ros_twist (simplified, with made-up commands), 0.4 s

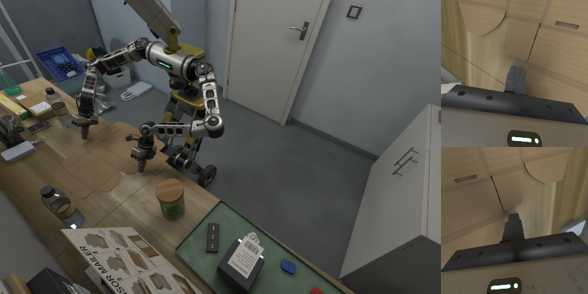R 551 -192 773, 45 5 -89, 89 9 46, 0. L 509 206 774, 45 4 -89, -89 -9 -45, 0. Base. Camera 825 835 1602, -59 -37 -72, -59 81 7

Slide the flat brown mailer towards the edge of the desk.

right_twist: {linear: {x: -0.045, y: -0.009, z: -0.021}, angular: {x: 0.00, y: 0.01, z: -0.05}}
right_gripper: {position: 0.000}
left_twist: {linear: {x: -0.029, y: -0.007, z: -0.023}, angular: {x: 0.00, y: 0.00, z: -0.04}}
left_gripper: {position: 0.000}
cmd_vel: {linear: {x: 0.000, y: 0.000}, angular: {z: 0.000}}
